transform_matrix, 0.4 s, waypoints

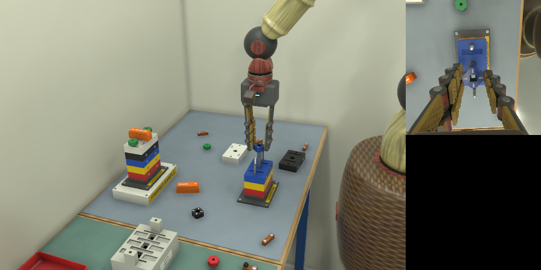R 424 9 169, 0 0 -100, -99 10 0, 31. Camera 244 1006 705, 29 -84 -45, -95 -30 -5
matrix: -0.100 -0.995 -0.002 0.424 -0.995 0.100 -0.003 0.009 0.004 0.002 -1.000 0.169; gripper: 0.031

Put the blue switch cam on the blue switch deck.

matrix: -0.100 -0.995 0.000 0.424 -0.995 0.100 -0.003 0.008 0.003 0.000 -1.000 0.154; gripper: 0.022
